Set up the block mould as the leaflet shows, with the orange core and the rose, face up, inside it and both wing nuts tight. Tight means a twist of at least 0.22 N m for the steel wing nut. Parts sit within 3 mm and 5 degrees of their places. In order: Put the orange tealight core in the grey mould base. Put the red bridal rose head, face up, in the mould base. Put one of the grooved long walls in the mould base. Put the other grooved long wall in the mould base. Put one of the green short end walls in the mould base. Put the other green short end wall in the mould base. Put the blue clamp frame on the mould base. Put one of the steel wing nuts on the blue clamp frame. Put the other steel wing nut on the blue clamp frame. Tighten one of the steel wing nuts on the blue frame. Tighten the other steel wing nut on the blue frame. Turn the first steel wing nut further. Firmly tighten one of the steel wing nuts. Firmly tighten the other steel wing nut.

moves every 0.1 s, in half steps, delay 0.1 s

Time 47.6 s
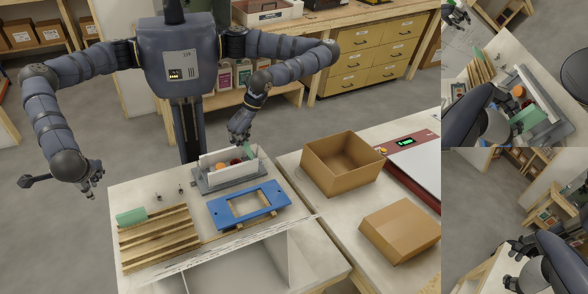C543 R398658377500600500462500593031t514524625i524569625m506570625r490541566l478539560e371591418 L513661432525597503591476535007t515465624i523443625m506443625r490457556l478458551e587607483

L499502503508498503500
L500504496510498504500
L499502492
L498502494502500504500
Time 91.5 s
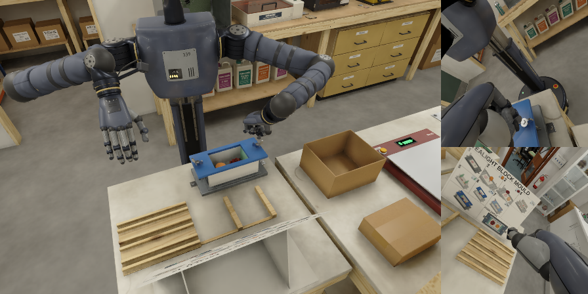C543 R433626391501600500537500407000t551582588i517589628m503580622r485592620l466593605e347601430 L527661437501600502560501420000t521456580i517453624m506457574r490460566l478461560e583618477

Rt476470492r503469455l504463458
Rt487483496i499495499l505492473
Rt494495497i500497499m500499496r500499493l503499493
R503502501t497498498i501494498r500500496l501500496 L500500500500498500500
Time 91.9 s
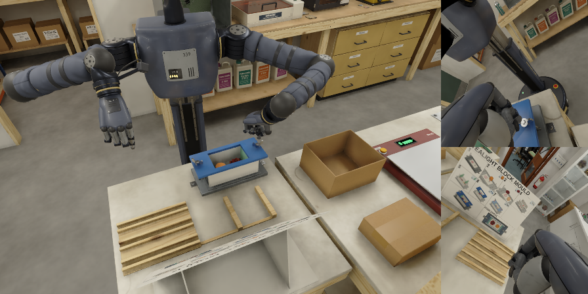C543 R433626391501600500537500407000t523546582i517553626m506544576r490540570l477539563e347601430 L527661437501600502560501420000t521456580i517453624m506457574r490460566l478461560e583618477

R511508506501494502500 L498500501500488500500
R526520515501486502500 L499498503500476500500
R546536526500476500500 L500498506500460500500
R565550536500466500500i500499500 L501498508500444500500
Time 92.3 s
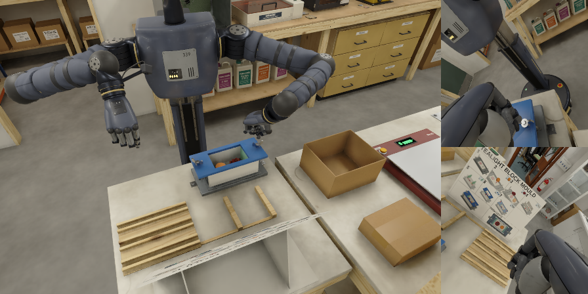C543 R437629393500600500544500410000t521544580i518548624m506543574r490540567l477539560e349602429 L527661437501600502570501428000t521456580i517453624m506457574r490460566l478461560e584618479

R576560542500458500500 L501498508498434501500e525486563
R580566546500456500500i499500500 L499498509498430501500e527478573
R580568546499456498500 L499498509498428501500
R577570543499458498500i500501500 L499498509498430501500
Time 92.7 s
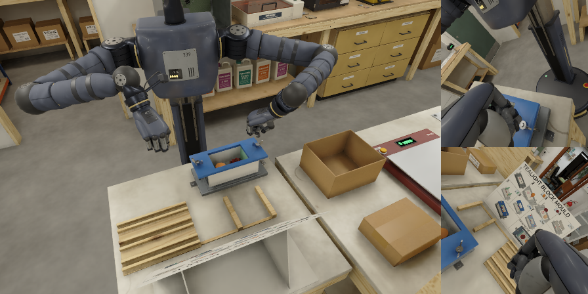C543 R454643402499600500569501428000t521544580i517547624m506543574r490540567l477539560e356608423 L527661439500600501596500471000t521456580i517453624m506457574r490460566l478461560e590615492

R568570538499462498500i500501500 L499498509498432501500
R560568533500468500500 L499500509498438501500
R541554524500478500500 L499500507498452501500
R523536514499486498500i500502501 L497500503500468500500
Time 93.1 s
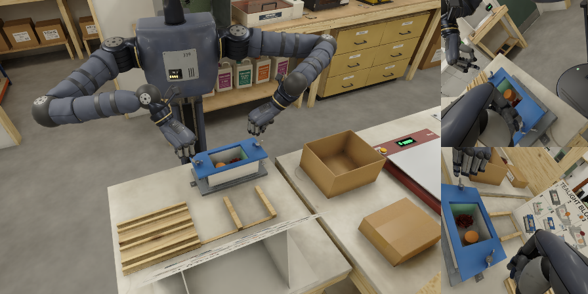C543 R468658410499600500586501449000t521544580i518546624m506543574r490540567l477539560e366617419 L527661440500600500598500519000t521456580i517453624m506457574r490460566l478461560e593612507

R509518505 L498500501500484500500
hold
hold
hold
